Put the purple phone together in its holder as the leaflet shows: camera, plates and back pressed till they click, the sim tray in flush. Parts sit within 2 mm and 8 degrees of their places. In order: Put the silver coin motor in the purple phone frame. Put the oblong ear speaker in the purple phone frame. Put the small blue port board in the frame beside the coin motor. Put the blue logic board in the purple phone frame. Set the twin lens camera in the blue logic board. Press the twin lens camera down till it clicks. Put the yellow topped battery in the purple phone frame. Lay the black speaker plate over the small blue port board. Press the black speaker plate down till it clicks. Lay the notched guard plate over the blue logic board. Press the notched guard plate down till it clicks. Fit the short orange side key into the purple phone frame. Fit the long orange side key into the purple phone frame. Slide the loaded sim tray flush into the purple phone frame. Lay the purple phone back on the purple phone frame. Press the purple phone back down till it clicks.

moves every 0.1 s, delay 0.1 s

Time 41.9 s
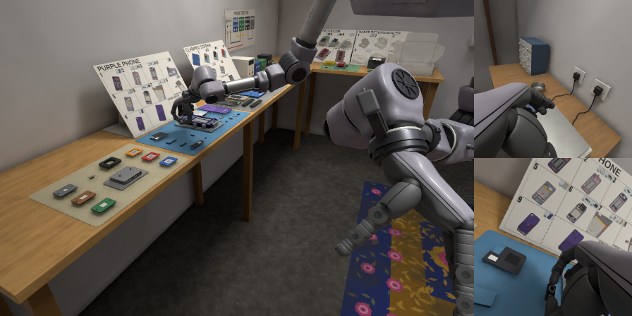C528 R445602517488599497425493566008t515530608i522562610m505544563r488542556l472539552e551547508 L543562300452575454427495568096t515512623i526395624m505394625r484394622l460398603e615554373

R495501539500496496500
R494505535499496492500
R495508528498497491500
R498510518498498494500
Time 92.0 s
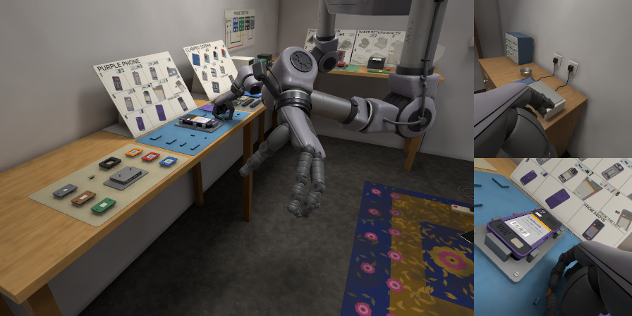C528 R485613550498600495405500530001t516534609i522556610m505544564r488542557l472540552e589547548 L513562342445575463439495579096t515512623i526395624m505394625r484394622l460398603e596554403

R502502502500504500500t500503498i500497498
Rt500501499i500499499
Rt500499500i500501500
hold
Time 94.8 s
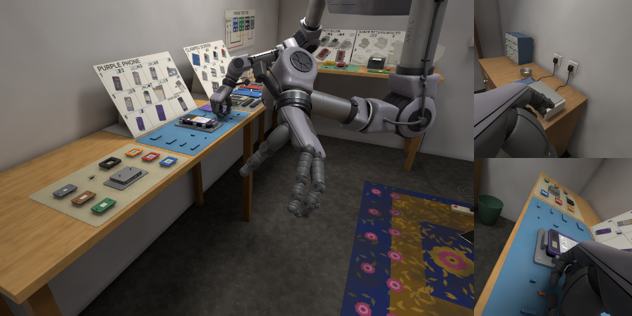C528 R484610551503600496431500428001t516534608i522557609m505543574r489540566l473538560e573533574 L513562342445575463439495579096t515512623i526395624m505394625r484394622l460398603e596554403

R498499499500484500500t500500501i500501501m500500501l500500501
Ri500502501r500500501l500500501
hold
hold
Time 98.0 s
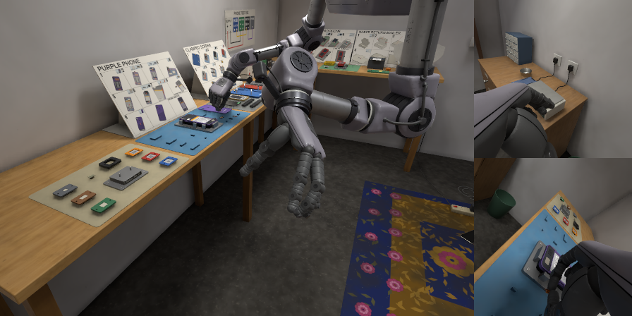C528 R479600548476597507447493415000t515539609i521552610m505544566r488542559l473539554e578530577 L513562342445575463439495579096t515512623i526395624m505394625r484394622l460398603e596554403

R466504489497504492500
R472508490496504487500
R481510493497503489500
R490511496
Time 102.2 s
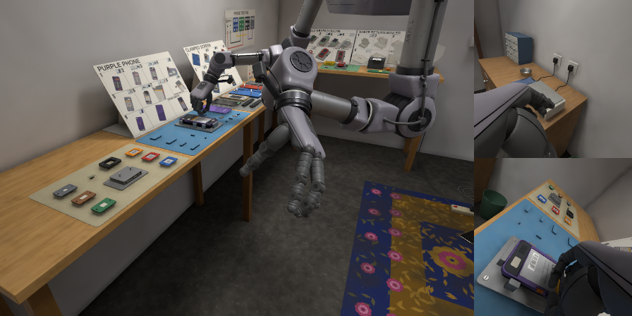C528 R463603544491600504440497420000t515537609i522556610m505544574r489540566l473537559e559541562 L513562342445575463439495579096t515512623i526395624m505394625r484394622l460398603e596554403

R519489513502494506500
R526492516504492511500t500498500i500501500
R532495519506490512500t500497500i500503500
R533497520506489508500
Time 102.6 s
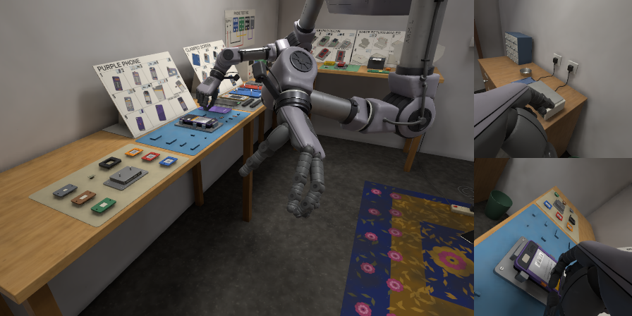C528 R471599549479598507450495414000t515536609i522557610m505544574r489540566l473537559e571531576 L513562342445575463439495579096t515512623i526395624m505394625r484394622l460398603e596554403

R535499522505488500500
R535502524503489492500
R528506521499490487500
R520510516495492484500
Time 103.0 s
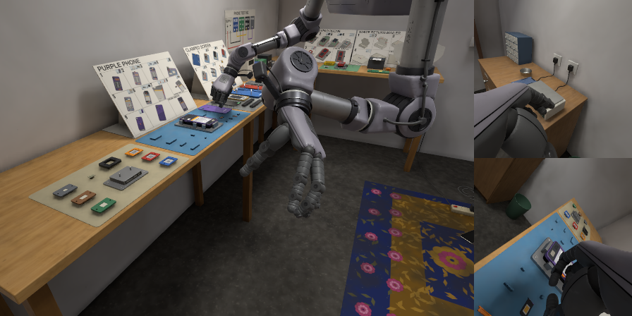C528 R484599557478597510463501407002t515534609i522559610m505544574r489540566l473537559e575519587 L513562342445575463439495579096t515512623i526395624m505394625r484394622l460398603e596554403

R513516512494493483500
R510520510494493484500
R507520504495494488500
R503516501498496494500
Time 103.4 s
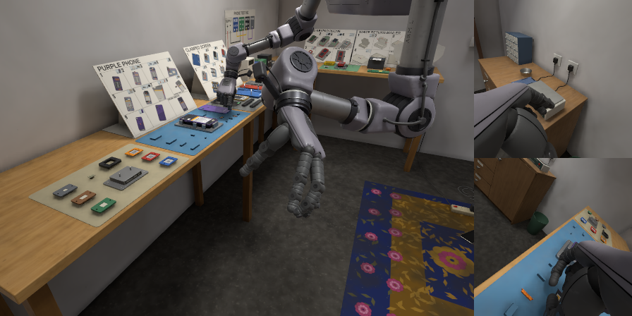C528 R492605563500600501474500403002t515534609i522559610m505544574r489540566l473537559e568522585 L513562342445575463439495579096t515512623i526395624m505394625r484394622l460398603e596554403

R501510500
hold
R500500500500500499500
hold
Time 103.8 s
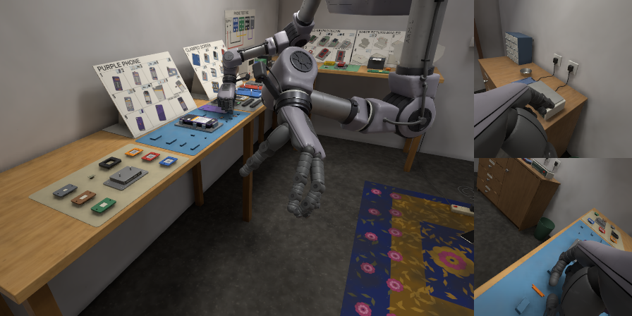C528 R493610563505600499477500403002t515534609i522559610m505544574r489540566l473537559e565527580 L513562342445575463439495579096t515512623i526395624m505394625r484394622l460398603e596554403

hold
R505503499500498500500
R509506498500497501500
R508508498
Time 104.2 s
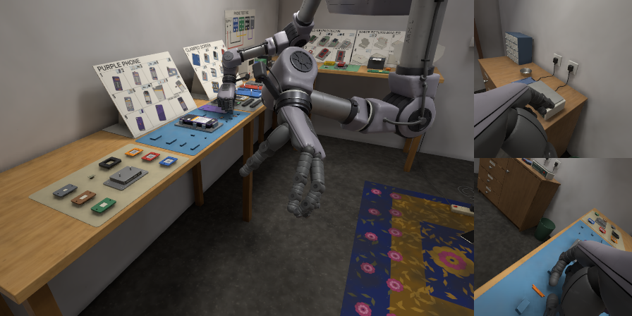C528 R494610563506600498478500402002t515534609i522559610m505544574r489540566l473537559e565527580 L513562342445575463439495579096t515512623i526395624m505394625r484394622l460398603e596554403

R504507499500499500500
R501505500
R500503500
R500502500
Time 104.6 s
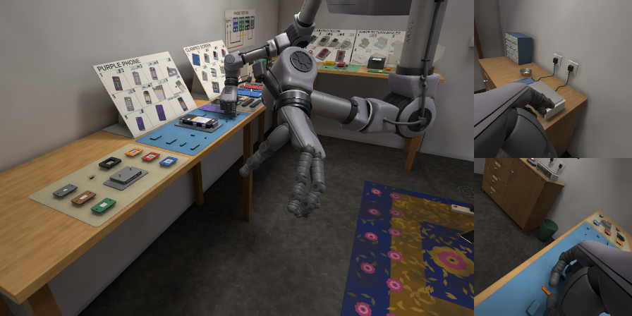C528 R496613562505600498481499402002t515534609i522559610m505544574r489540566l473537559e566529579 L513562342445575463439495579096t515512623i526395624m505394625r484394622l460398603e596554403

R500501500
hold
Rt500503500i500498500
Rt500506500i499494500
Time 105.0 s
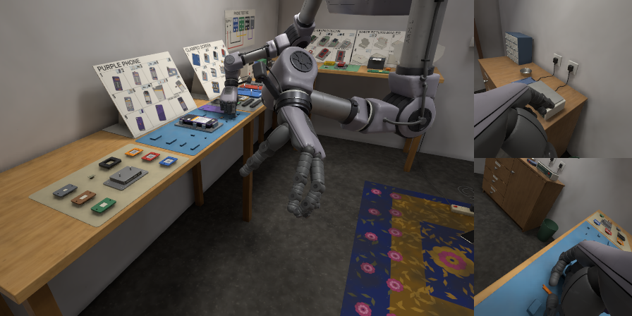C528 R496614562505600498481499402002t515534609i522559610m505544574r489540566l473537559e566529578 L513562342445575463439495579096t515512623i526395624m505394625r484394622l460398603e596554403

hold
Rt500504499i499494499
Rt500504499i499495499
Rt500499499i500499499
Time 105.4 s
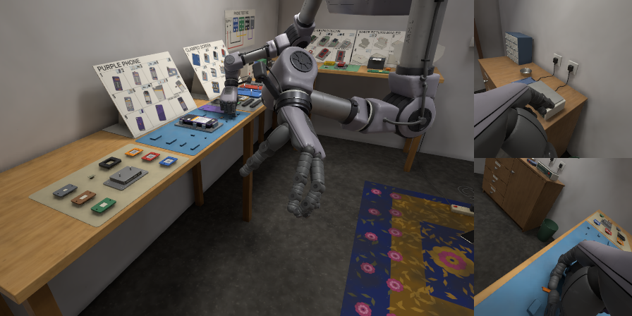C528 R496613562505600499481500402000t515539609i521553610m505544574r489540566l473537559e566529578 L513562342445575463439495579096t515512623i526395624m505394625r484394622l460398603e596554403

Rt501502498i500497498m500500499r500500499l500500499
Rm500500497r500500497l500500498
Rt501503498i500497498l500500497
Rm500500497r500500497
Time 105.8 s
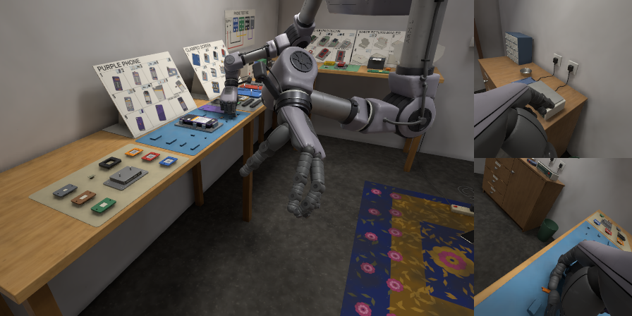C528 R496614562505600499481500402000t515539608i521552610m505544572r489540564l473537558e566529578 L513562342445575463439495579096t515512623i526395624m505394625r484394622l460398603e596554403

R500499500m500500497r500500497l500500498
R500496500m500500497l500501498
R499489500501501501500m500500497r500501498
R498482499501503502500
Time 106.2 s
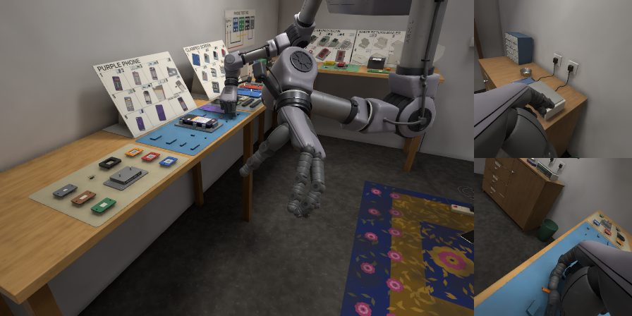C528 R496612562505600499480500402000t515539608i521552610m505544569r489540561l473538555e566528579 L513562342445575463439495579096t515512623i526395624m505394625r484394622l460398603e596554403

R492476496502506506500
R486474492504509510500
R478478487504510513500
R472487484502510513500
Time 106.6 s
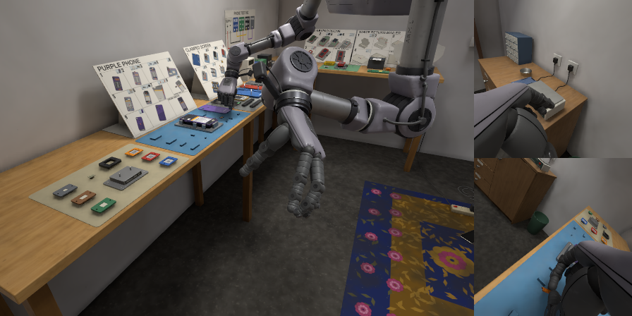C528 R491602560495600504471502404000t515539608i521552610m505544567r488541560l473538555e571520586 L513562342445575463439495579096t515512623i526395624m505394625r484394622l460398603e596554403

R464494480500511510500
R458499479498512506500
R456502480496512499500
R459503481495512494500
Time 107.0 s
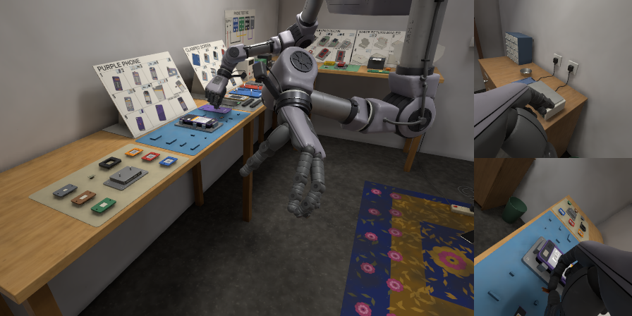C528 R475600552484599505455497411000t515539608i521552610m505544567r488541560l473538555e570528580 L513562342445575462439495579096t515512623i526395624m505394625r484394622l460398603e596554403

R464505483496511493500
R470508486498509493500
R480510490499506496500
R490509495500504499500
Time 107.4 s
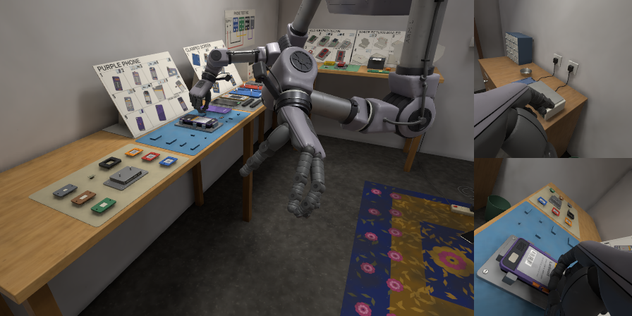C528 R461603546495600501442497419000t515539608i521552609m505544567r488541560l473538555e555539564 L513562342445575462439495579096t515512623i526395624m505394625r484394622l460398603e596554404

R498507499
hold
R499500500
hold
hold
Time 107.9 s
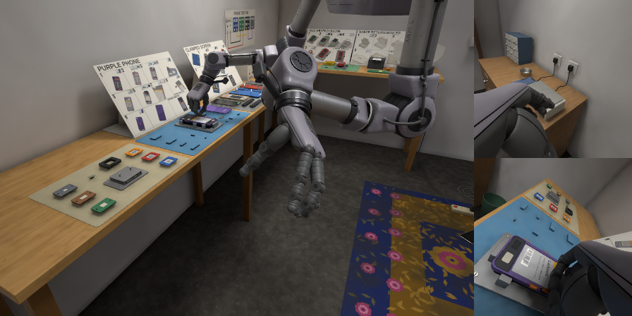C528 R459605545495600501440498420000t515539608i521552609m505544567r488541560l473538555e553541560 L513562342445575463439495579096t515512623i526395624m505394625r484394622l460398603e596554403

R500501500
R500502500500501500500
R500503500
hold
R501501499
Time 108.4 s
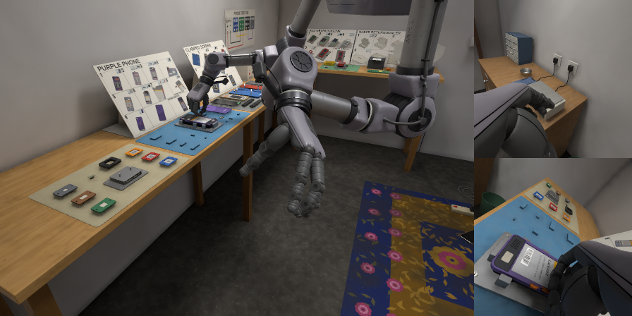C528 R459606545495600501439498421000t515539608i521552609m505544567r488541560l473538555e553541559 L513562342445575463439495579096t515512623i526395624m505394625r484394622l460398603e596554403

R502501499t501503499i500498499m500500499r500500499l500501499
Rt500501500i500499500l500500499
Rt500499500i500501500m500500501r500500501l500499500
Rm500500501r500500501l500499501
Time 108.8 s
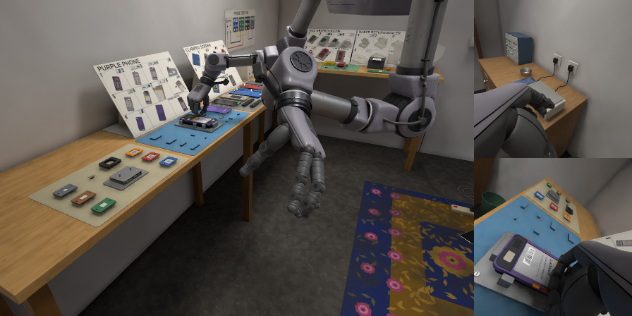C528 R460606545495600501439498421000t515539608i521552610m505544566r488541559l473539554e553541559 L513562342445575463439495579096t515512623i526395624m505394625r484394622l460398603e596554403

Rt500498500i500502500
Ri500503500m500500503r500499502l500500502
Rm500500505r500499504l500500503
Rm500500505r500499504l500500504
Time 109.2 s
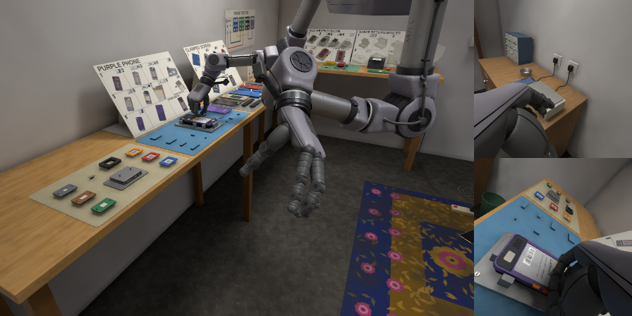C528 R460606545495600501439498421000t515537608i522555610m505544569r489541561l473538555e553541559 L513562342445575463439495579096t515512623i526395624m505394625r484394622l460398603e596554403

Rm500500504r500500503
R500498500r500500502
R499496500
R495494503r500500501
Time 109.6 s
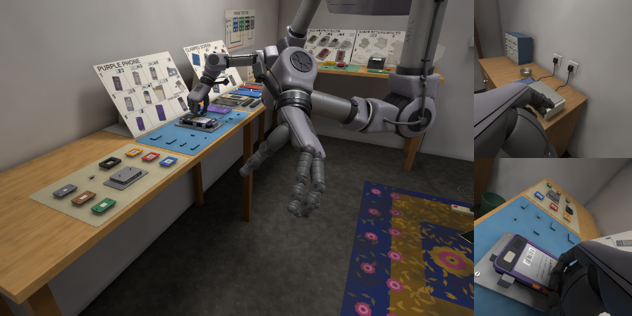C528 R460606545495600501439498421000t515537608i522556610m505543574r489540565l473538559e553541559 L513562342445575463439495579096t515512623i526395624m505394625r484394622l460398603e596554403

R491493506
R492494506
hold
hold
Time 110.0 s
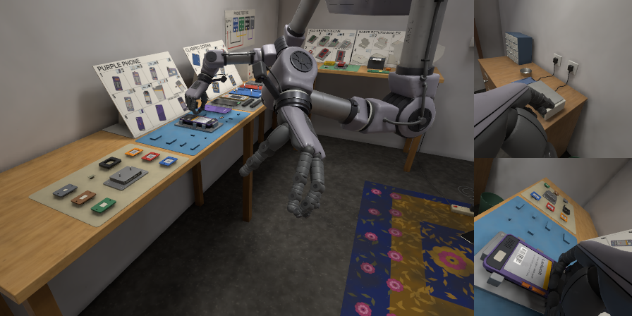C528 R457603547495600501439498421000t515537608i522556610m505543574r489540566l473538559e551540560 L513562342445575463439495579096t515512623i526395624m505394625r484394622l460398603e596554403

hold
R503495501501506501500
R507490503501512502500l500500501
R513491506501518505500
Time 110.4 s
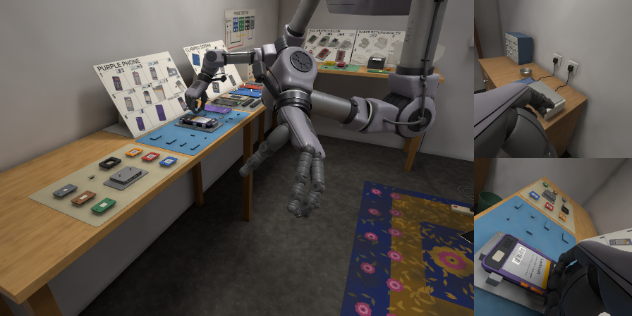C528 R457603547495600502437498423000t515537608i522556610m505543574r489540566l473538559e552540561 L513562342445575463439495579096t515512623i526395624m505394625r484394622l460398603e596554403

R516494508502522509500t500498500i500502500
R518496507502523514500t500495500i500506500
R517495506501522516500t500494500i500506500
R518496507500522516500
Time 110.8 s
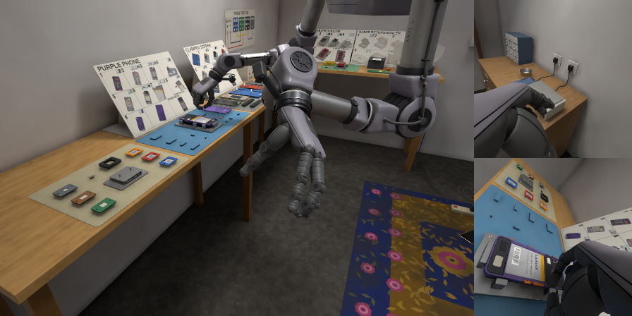C528 R463599550484598507417491444001t515535608i522558610m505543574r489540566l473538560e569540564 L513562342445575463439495579096t515512623i526395624m505394625r484394622l460398603e596554403

R518497508498522513500i500502500
R519499508495524509500
R518500509493526505500
R518501510492527502500
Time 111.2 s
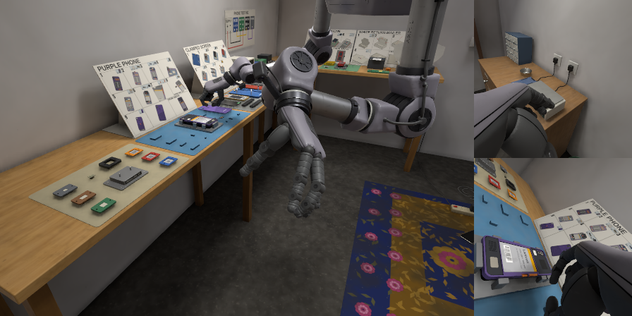C528 R470597553470595512407474475008t515530608i522562610m505543574r489540566l473538560e586541560 L513562342445575463439495579096t515512623i526395624m505394625r484394622l460398603e596554403

R518503510492526500500
R516505510491524496500
R513508508489522491500
R509510508488521487500
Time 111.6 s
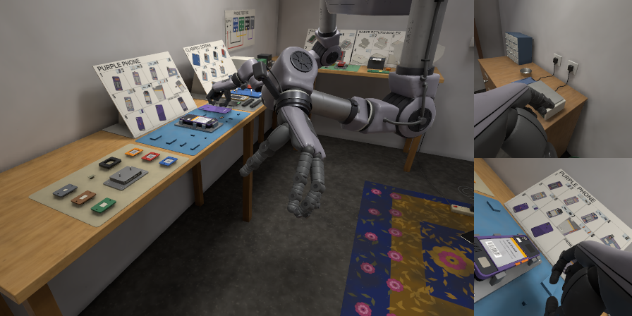C528 R478599557475596511404474514008t515530608i522562610m505543574r489540566l473538560e592542557 L513562342445575463439495579096t515512623i526395624m505394625r484394622l460398603e596554403

R508512507489520486500
R507515506490521486500
R506518505492522487500
R503517502495519492500
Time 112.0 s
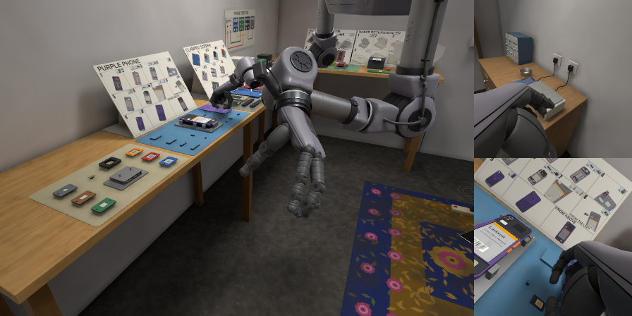C528 R483604560495600499411497546008t515530608i522562610m505543574r489540566l473538560e588544556 L513562342445575463439495579096t515512623i526395624m505394625r484394622l460398603e596554403

R501515501497515496500
R501509500498509498500
R500503500
hold
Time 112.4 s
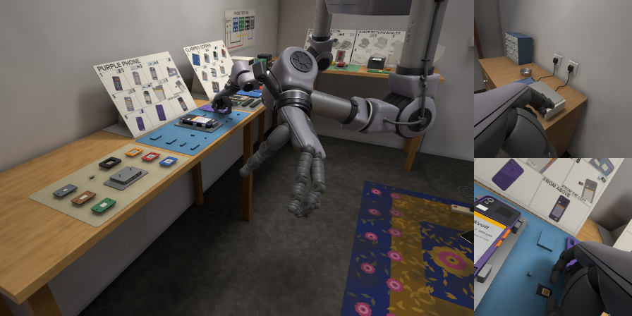C528 R484610560502600492424507564008t515530608i522562610m505543574r489540566l473538560e583547551 L513562342445575463439495579096t515512623i526395624m505394625r484394622l460398603e596554403

hold
R496503498501501500500
R493506496501502500500
R494507496
